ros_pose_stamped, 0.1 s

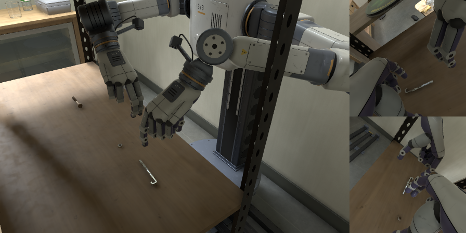R 537 155 913, 0 0 -100, 4 100 0, 76, tips 15 1 124, 24 92 125, 7 92 126, -10 40 66, -21 39 59. L 525 295 898, -1 -11 -99, -100 -1 1, 51, tips 15 -2 124, 15 -92 125, 6 -44 74, -10 -40 66, -21 -39 60. Camera 787 706 1279, -48 -67 -56, -81 58 1
right_pose: {position: {x: 0.5366, y: 0.1546, z: 0.9135}, orientation: {x: 0.020, y: 1.000, z: 0.001, w: 0.002}}
right_gripper: {position: 0.0757}
right_thumb: {thumb_x: 0.0152, thumb_y: 0.0015, thumb_z: 0.1243}
right_index: {index_x: 0.0236, index_y: 0.0921, index_z: 0.1250}
right_middle: {middle_x: 0.0065, middle_y: 0.0922, middle_z: 0.1257}
right_ring: {ring_x: -0.0098, ring_y: 0.0402, ring_z: 0.0658}
right_little: {little_x: -0.0214, little_y: 0.0390, little_z: 0.0594}
left_pose: {position: {x: 0.5249, y: 0.2951, z: 0.8984}, orientation: {x: 0.710, y: -0.702, z: 0.038, w: 0.044}}
left_gripper: {position: 0.0512}
left_thumb: {thumb_x: 0.0147, thumb_y: -0.0017, thumb_z: 0.1242}
left_index: {index_x: 0.0148, index_y: -0.0921, index_z: 0.1250}
left_middle: {middle_x: 0.0064, middle_y: -0.0437, middle_z: 0.0740}
left_ring: {ring_x: -0.0097, ring_y: -0.0401, ring_z: 0.0659}
left_little: {little_x: -0.0212, little_y: -0.0391, little_z: 0.0596}

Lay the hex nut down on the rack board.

finished: true
